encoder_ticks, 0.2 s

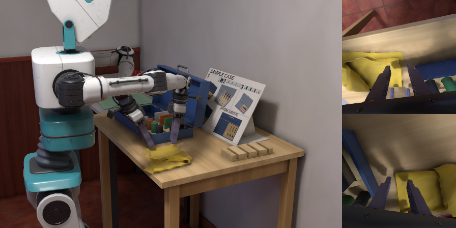R joints 89 -12 -108 44 -71 83 -114, 494 68 40, -16 -1 -99, -22 -98 4, 40. L joints 90 23 -111 130 -128 84 120, 382 68 40, 44 1 -90, -10 99 -4, 43. Torso joints 395. Base. Camera -71 -1671 744, 29 91 -31, 95 -30 0
3061,1913,823,2552,1242,2991,755,40,3072,2309,782,3523,587,2999,3411,43,395,0,0,2048

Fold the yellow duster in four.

3035,1905,814,2529,1231,2976,742,40,3043,2300,765,3490,556,2988,3418,44,395,0,0,2048
